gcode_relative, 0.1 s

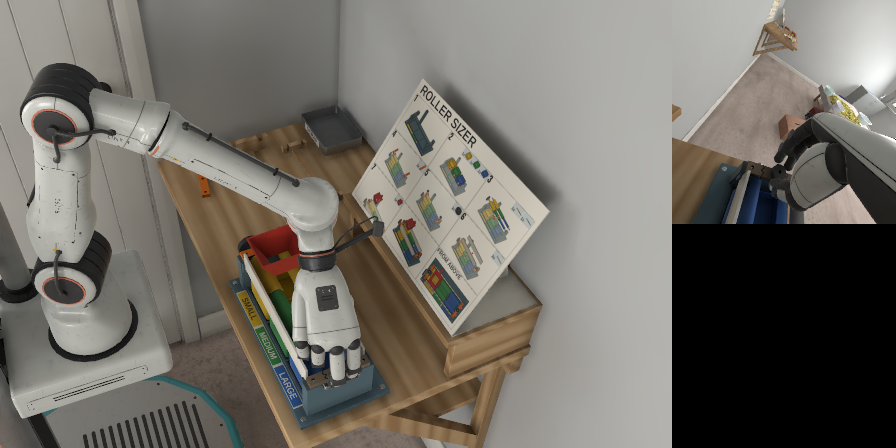R 452 -302 122, 1 0 -100, -20 -98 0, 26, tips 22 42 177, 34 90 178, 8 88 178, -14 59 81, -32 59 73. Base. Camera 135 -995 1232, 28 65 -71, 92 -39 2

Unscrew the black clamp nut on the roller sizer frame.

G91 G1 X0.4 Y0.4 Z-0.2 A-0.2 B0.2 C-11.8 S36.5
M100 (thumb) -0.9 -1.4 0.0
M100 (middle) 1.0 0.6 0.1
M100 (little) 0.0 -1.0 2.0
